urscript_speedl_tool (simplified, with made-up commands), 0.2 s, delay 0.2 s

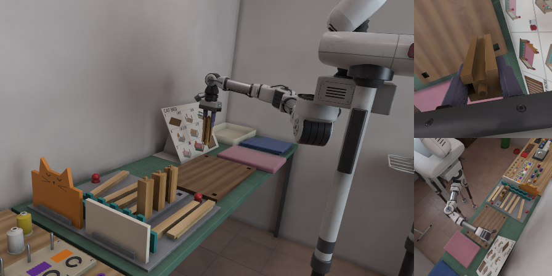R 43 346 1491, 0 100 -1, -78 0 63, 36. Base. Camera 1318, 3 27 96, 99 -10 0

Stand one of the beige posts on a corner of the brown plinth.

speedl(in_tool([-0.045, 0.016, 0.094, 0.00, 0.00, -0.18]), a=5)
rq_move(254)
set_base([0.000, 0.000, 0.00])
